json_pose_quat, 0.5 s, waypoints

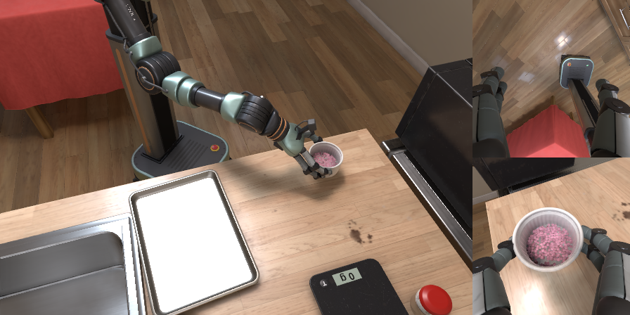R 763 -282 58, 73 30 -61, 38 -93 0, 80, tips 0 -53 146, 12 45 147, -12 44 147. L 411 362 301, 0 0 -100, 0 -100 0, 126, tips 0 75 145, 12 -74 147, -12 -74 147. Camera 836 -880 763, -30 55 -78, 88 48 -1
{"right": {"position": [0.763, -0.282, 0.058], "rotation": [0.087, -0.881, -0.173, -0.431], "gripper": 0.080, "thumb": [0.000, -0.053, 0.146], "index": [0.012, 0.045, 0.147], "middle": [-0.012, 0.044, 0.147]}, "left": {"position": [0.411, 0.362, 0.301], "rotation": [0.000, 1.000, 0.000, -0.001], "gripper": 0.126, "thumb": [0.000, 0.075, 0.145], "index": [0.012, -0.074, 0.147], "middle": [-0.012, -0.074, 0.147]}}

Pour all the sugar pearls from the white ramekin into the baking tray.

{"right": {"position": [0.714, -0.370, 0.090], "rotation": [0.125, -0.872, -0.221, -0.418], "gripper": 0.065, "thumb": [0.000, -0.030, 0.145], "index": [0.012, 0.026, 0.145], "middle": [-0.012, 0.025, 0.145]}, "left": {"position": [0.411, 0.361, 0.302], "rotation": [0.000, 1.000, 0.000, 0.000]}}
